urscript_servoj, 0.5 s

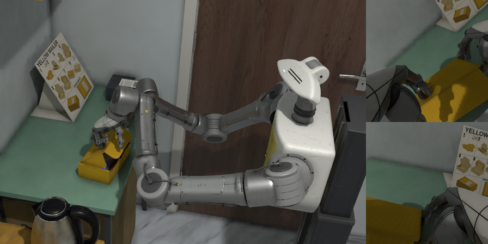R joints 35 24 -14 102 23 -90 54, 717 -231 80, 5 34 -94, 95 -30 -6, 45, tips 14 21 134, 27 84 135, 7 79 135, -11 44 66. L joints 70 12 -48 84 44 -100 61, 681 -77 152, -24 2 -97, -96 12 24, 55, tips 13 -16 134, 26 -87 135, 7 -88 136, -11 -44 71. Torso joints 617. Base. Camera 273 1370 1347, 9 -81 -58, -98 -16 8
servoj([0.6056, 0.4244, -0.2413, 1.7796, 0.4091, -1.5706, 0.9347]) # right
rq_move(146) # right
set_thumb([0.014, 0.021, 0.134]) # right
set_index([0.027, 0.084, 0.135]) # right
set_middle([0.007, 0.079, 0.135]) # right
set_ring([-0.011, 0.044, 0.066]) # right
servoj([1.2247, 0.2168, -0.8452, 1.4659, 0.7720, -1.7527, 1.0632]) # left
rq_move(119) # left
set_thumb([0.013, -0.016, 0.134]) # left
set_index([0.026, -0.087, 0.135]) # left
set_middle([0.007, -0.088, 0.136]) # left
set_ring([-0.011, -0.044, 0.071]) # left
set_torso([0.617])
set_base([0.000, 0.000, 0.0000])

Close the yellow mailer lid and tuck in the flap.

servoj([0.5920, 0.4189, -0.2533, 1.7610, 0.4033, -1.5514, 0.9281]) # right
rq_move(182) # right
set_thumb([0.014, 0.024, 0.134]) # right
set_index([0.026, 0.080, 0.135]) # right
set_ring([-0.011, 0.044, 0.067]) # right
servoj([1.2323, 0.2125, -0.8459, 1.4332, 0.7751, -1.7361, 1.0489]) # left
rq_move(213) # left
set_thumb([0.015, -0.041, 0.129]) # left
set_index([0.024, -0.072, 0.133]) # left
set_middle([0.006, -0.073, 0.132]) # left
set_ring([-0.011, -0.044, 0.068]) # left
set_torso([0.616])
set_base([0.000, 0.000, 0.0003])
